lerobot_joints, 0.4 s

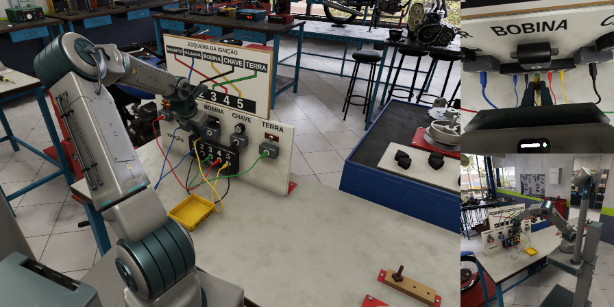R joints -69 40 -59 104 35 33 9, 597 204 183, 43 -9 -90, -20 -98 0, 11. Torso joints 591. Base. Camera -230 -280 714, 77 35 -54, 41 -91 -1
{"j1.pos": -68.7, "j2.pos": 40.2, "j3.pos": -58.6, "j4.pos": 104.1, "j5.pos": 35.4, "j6.pos": 33.4, "j7.pos": 8.8, "grip.pos": 10, "t1.pos": 590.5, "forward.pos": 0.0, "left.pos": 0.0, "turn_left.pos": 0.0}

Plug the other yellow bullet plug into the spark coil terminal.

{"j1.pos": -64.6, "j2.pos": 41.8, "j3.pos": -56.8, "j4.pos": 100.2, "j5.pos": 35.9, "j6.pos": 34.8, "j7.pos": 7.8, "grip.pos": 0, "t1.pos": 590.5, "forward.pos": -0.1, "left.pos": 0.0, "turn_left.pos": 0.0}
